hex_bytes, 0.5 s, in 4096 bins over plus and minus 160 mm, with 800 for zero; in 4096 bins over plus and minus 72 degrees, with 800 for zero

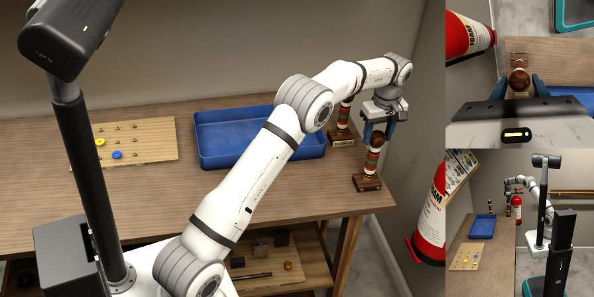R 406 950 1071, 0 100 0, -97 0 -25, 53. Base. Camera 1138, -1 68 74, 100 2 0

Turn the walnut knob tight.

8017FE7FD80480715A85C800800800
